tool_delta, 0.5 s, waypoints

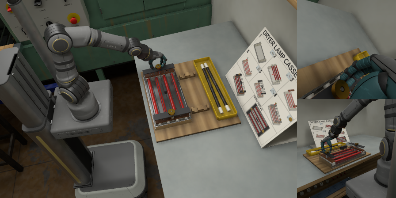R -78 906 929, -1 100 0, 87 1 50, 36, tips 13 15 105, 20 63 105, 5 63 105. Base. Camera 1009, -11 78 62, 99 13 0

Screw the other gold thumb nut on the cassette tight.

R501503502499499399501t500500500i500500500m500500500 B500500500
